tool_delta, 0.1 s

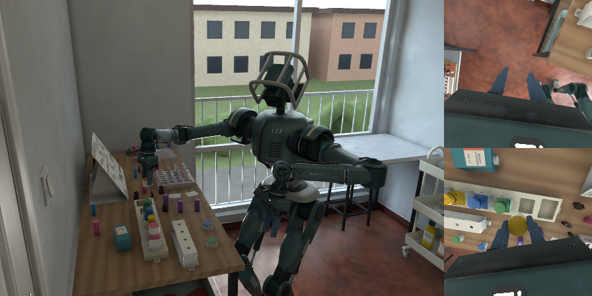R -328 661 1497, -7 99 -10, -63 3 78, 36. L 167 656 1080, -16 97 -21, -39 13 91, 40. Base. Camera 853, 0 32 95, 100 -1 0

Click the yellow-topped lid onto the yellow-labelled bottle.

R521444510504503475488 L500500500 B500500500
